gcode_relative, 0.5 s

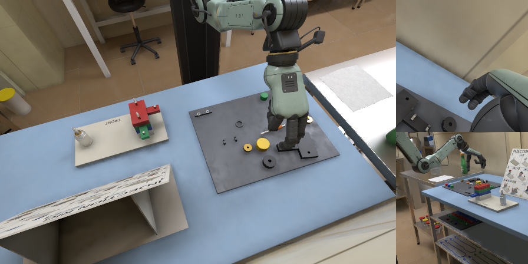R 590 379 131, 0 -1 -100, 94 33 0, 99, tips 19 -3 149, 31 115 150, 8 115 150, -13 48 80. Base. Camera 936 246 600, -51 -14 -85, -20 98 -4

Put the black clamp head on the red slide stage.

G91 G1 X-15.8 Y94.0 Z-35.1 A0.3 B0.4 C-2.5 S99.1
